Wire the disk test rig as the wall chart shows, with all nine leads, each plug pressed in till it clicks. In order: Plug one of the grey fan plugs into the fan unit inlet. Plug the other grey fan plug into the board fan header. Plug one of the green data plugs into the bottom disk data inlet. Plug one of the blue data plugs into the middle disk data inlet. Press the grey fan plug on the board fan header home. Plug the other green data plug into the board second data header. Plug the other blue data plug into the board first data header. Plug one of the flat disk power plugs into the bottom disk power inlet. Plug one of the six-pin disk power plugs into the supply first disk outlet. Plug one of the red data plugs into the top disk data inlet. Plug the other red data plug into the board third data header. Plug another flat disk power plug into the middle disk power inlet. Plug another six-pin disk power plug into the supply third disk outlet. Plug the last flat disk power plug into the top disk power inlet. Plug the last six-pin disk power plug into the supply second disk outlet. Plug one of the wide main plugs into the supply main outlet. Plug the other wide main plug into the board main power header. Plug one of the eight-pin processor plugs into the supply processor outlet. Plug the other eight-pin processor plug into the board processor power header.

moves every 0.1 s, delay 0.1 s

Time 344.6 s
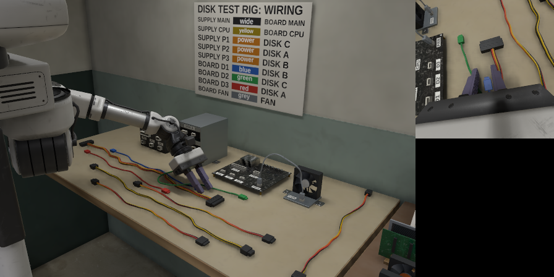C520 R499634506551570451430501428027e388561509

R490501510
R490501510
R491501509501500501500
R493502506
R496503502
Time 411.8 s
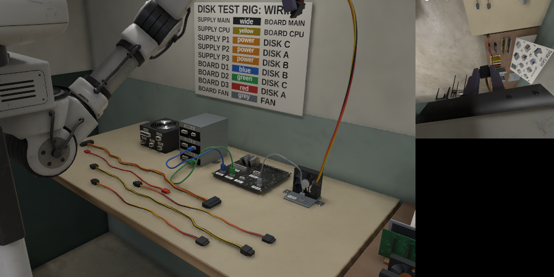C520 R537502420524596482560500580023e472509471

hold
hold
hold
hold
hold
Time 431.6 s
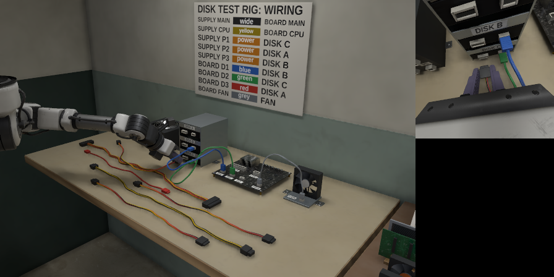C520 R474631559548571552574500433023e356583538

R507500506
R508500508500501500500
R507500507
R506500506
R506500506
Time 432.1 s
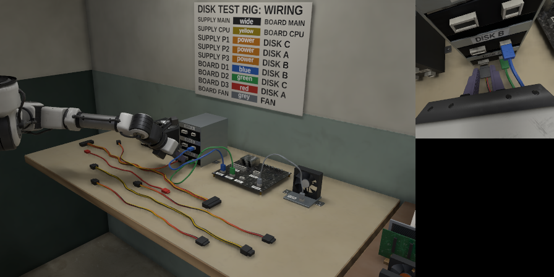C520 R478631562548571552573500432023e359582539

R506500506
R506500507
R507501508
R508501509
hold
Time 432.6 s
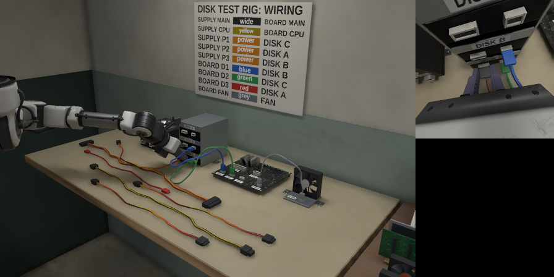C520 R479631564547572551573500432023e361582539

hold
R502501503
R500500501
R500500500
hold
hold
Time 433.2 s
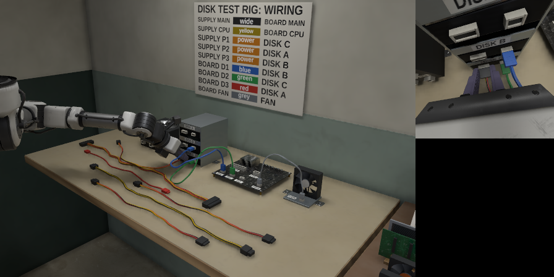C520 R479631563548571552573500432023e360582539

R500500500500500499510
R500500500500500499509
hold
hold
hold
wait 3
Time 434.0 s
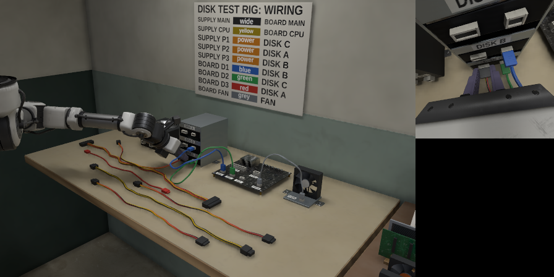C520 R479631563549570552573499432023e360582539

hold
hold
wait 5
R495492495
R490482488
R483470481
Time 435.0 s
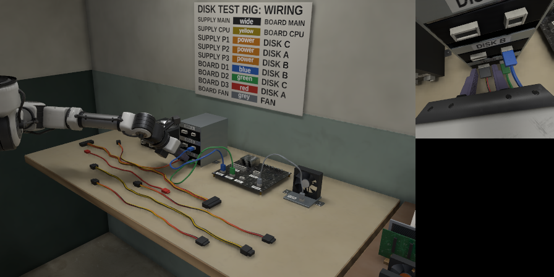C520 R478629562549570552573499432032e358581539

R479463477
R476456473500498500500
R473454473500496501500
R466459484500490501500
R460468501500483500500
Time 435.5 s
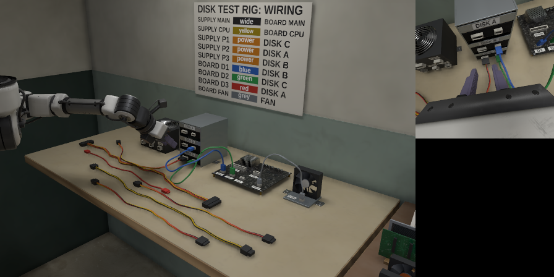C520 R466609550547570554575500434032e349570538

R456484522500478500500
R455497538500476500500
R454506548500476500500
R455508550500477500500
R456509549500478501500
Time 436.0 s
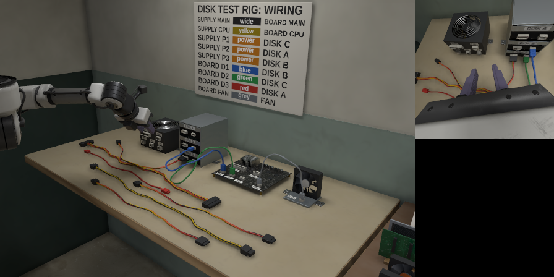C520 R444604565524570567594500466032e339569534

R457509549500478501500
R457510549500477500500
R458512548500477500500
R459515546500477500500
R462519544500478500500
